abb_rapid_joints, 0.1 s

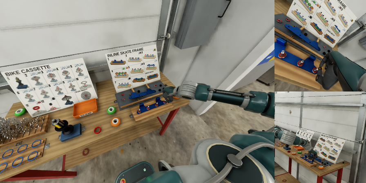R joints 68 99 -89 129 47 -46 56, 404 -366 58, 0 -1 -100, 99 -12 0, 2, tips 18 34 106, 19 57 108, 7 45 64, -10 42 58, -22 41 52. Torso joints 697. Base. Head -23 48. Camera 124 -36 567, 62 -26 -74, -39 -92 0
MoveAbsJ [67.6,98.9,-89.1,128.6,47.0,-45.9,55.8], vmax, fine, tool0;
g_MoveTo 1.7;
Set_thumb [17.6,34.1,106.0];
Set_index [18.6,56.9,108.1];
Set_middle [6.5,44.8,64.0];
Set_ring [-9.7,41.6,57.7];
Set_little [-21.5,40.7,52.5];
Set_torso [697.2];
Set_base [0.0,0.0,0.0];
Set_head [-22.7,47.8];

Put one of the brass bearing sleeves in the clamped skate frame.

MoveAbsJ [67.4,98.5,-89.2,128.2,46.7,-45.8,56.1], vmax, fine, tool0;
g_MoveTo 0.1;
Set_thumb [17.6,36.9,104.6];
Set_index [19.4,52.1,105.8];
Set_middle [6.5,44.9,64.1];
Set_ring [-9.8,41.7,57.5];
Set_little [-21.2,40.8,52.4];
Set_base [0.1,0.0,0.0];
Set_head [-22.5,47.8];
